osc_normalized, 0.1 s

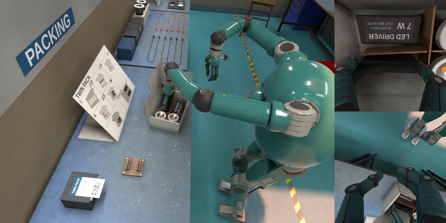R 402 -199 154, -1 1 -100, -57 82 1, 30, tips 0 -24 146, 12 23 147, -12 23 146. L 593 -8 45, 4 0 -100, 3 100 0, 112, tips 0 65 146, 12 -64 147, -12 -64 147. Base. Camera 355 892 901, 18 -69 -70, -95 -30 5

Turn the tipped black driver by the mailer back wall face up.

[0.000, 0.000, 0.000, 0.000, 0.000, 0.000, 0.53, 0.000, 0.000, 0.000, 0.000, 0.000, 0.000, 0.000, 0.000, 0.000, 0.005, 0.006, 0.007, -0.001, -0.041, 0.007, -0.54, 0.000, 0.000, 0.000, 0.000, 0.000, 0.000, 0.000, 0.000, 0.000, 0.000, 0.000, 0.000]
